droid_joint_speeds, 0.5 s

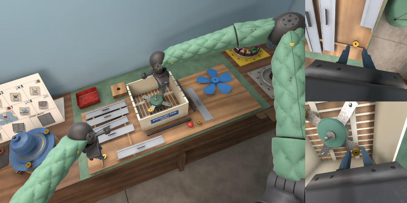R joints -46 127 39 105 -70 71 -30, 750 -407 80, 0 0 -100, 92 -39 0, 31. L joints 108 34 -105 106 -77 80 -50, 739 59 82, 0 0 -100, -87 49 0, 37. Torso joints 460. Base. Camera 289 65 879, 45 -38 -81, -75 -65 -11

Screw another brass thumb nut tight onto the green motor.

[-0.13, -0.08, 0.20, 0.00, -0.09, 0.11, -2.04, 0.72, 0.00, 0.00, 0.00, 0.00, 0.00, 0.00, 0.00, 0.66, 0.000, 0.000, 0.000, 0.000]
